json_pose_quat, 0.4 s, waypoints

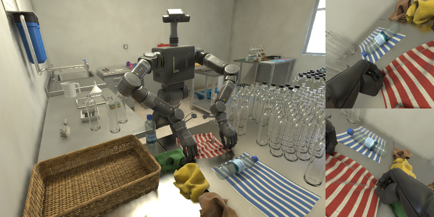R 461 -258 14, 6 12 -99, 97 -24 3, 0, tips 17 47 118, 21 59 124, 4 62 123, -12 64 121, -28 64 109. L 523 -58 12, 2 -1 -100, -97 24 -3, 0, tips 17 -48 117, 21 -60 123, 4 -62 123, -13 -64 121, -28 -66 110. Base. Camera 1023 -813 604, -77 52 -38, 57 82 -4
{"right": {"position": [0.461, -0.258, 0.014], "rotation": [0.030, -0.784, -0.616, -0.064], "gripper": 0.000, "thumb": [0.017, 0.047, 0.118], "index": [0.021, 0.059, 0.124], "middle": [0.004, 0.062, 0.123], "ring": [-0.012, 0.064, 0.121], "little": [-0.028, 0.064, 0.109]}, "left": {"position": [0.523, -0.058, 0.012], "rotation": [0.007, -0.618, 0.786, -0.011], "gripper": 0.000, "thumb": [0.017, -0.048, 0.117], "index": [0.021, -0.060, 0.123], "middle": [0.004, -0.062, 0.123], "ring": [-0.013, -0.064, 0.121], "little": [-0.028, -0.066, 0.110]}, "base": [0.000, 0.000, 0.000]}

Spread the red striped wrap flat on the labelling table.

{"right": {"position": [0.456, -0.258, 0.011], "rotation": [0.034, -0.785, -0.615, -0.063], "thumb": [0.018, 0.056, 0.115], "index": [0.020, 0.048, 0.120], "middle": [0.004, 0.057, 0.122], "ring": [-0.012, 0.058, 0.121], "little": [-0.028, 0.060, 0.109]}, "left": {"position": [0.519, -0.056, 0.011], "rotation": [0.007, -0.618, 0.786, -0.010], "thumb": [0.017, -0.056, 0.115], "index": [0.021, -0.048, 0.120], "middle": [0.004, -0.056, 0.122], "ring": [-0.013, -0.058, 0.121], "little": [-0.028, -0.060, 0.110]}}
